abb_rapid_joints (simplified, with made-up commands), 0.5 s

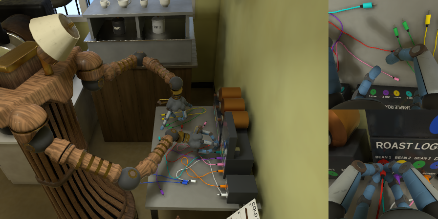R joints -2 62 -93 79 -9 -64 -136, 814 296 110, 90 29 -33, 0 -75 -67, 8, tips 0 -13 177, 12 1 178, 0 14 178, -16 1 178. L joints 81 81 -93 123 80 -92 17, 529 432 137, 0 0 -100, -91 41 0, 23, tips 0 21 162, 146 0 158, 0 -21 163, -146 0 158. Torso joints 350. Base. Camera 921 -841 1328, -27 72 -64, 95 32 -5
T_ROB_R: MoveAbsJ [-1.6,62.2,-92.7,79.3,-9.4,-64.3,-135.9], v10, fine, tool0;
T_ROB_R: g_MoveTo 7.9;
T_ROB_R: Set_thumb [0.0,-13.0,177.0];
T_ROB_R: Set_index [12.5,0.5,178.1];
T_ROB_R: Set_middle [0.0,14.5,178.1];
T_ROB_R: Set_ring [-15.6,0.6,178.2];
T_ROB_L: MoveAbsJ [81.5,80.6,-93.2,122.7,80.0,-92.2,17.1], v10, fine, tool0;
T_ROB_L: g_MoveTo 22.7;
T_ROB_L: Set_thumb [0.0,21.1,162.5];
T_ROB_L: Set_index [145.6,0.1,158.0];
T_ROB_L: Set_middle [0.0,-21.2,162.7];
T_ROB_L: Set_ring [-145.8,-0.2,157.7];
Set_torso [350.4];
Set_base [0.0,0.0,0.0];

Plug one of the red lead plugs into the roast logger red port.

T_ROB_R: MoveAbsJ [-2.1,62.3,-92.5,77.9,-9.3,-63.5,-135.7], v20, fine, tool0;
T_ROB_R: g_MoveTo 0.0;
T_ROB_R: Set_thumb [0.0,-0.6,169.4];
T_ROB_R: Set_index [-9.4,1.2,163.4];
T_ROB_R: Set_middle [-0.9,-3.0,167.9];
T_ROB_R: Set_ring [5.5,1.9,165.2];
T_ROB_L: MoveAbsJ [81.4,80.6,-93.2,122.5,80.0,-92.2,16.9], v10, fine, tool0;
T_ROB_L: g_MoveTo 22.9;
T_ROB_L: Set_thumb [0.0,20.7,162.5];
T_ROB_L: Set_index [145.0,0.7,158.6];
T_ROB_L: Set_middle [0.1,-21.3,162.7];
T_ROB_L: Set_ring [-145.7,-0.2,157.8];
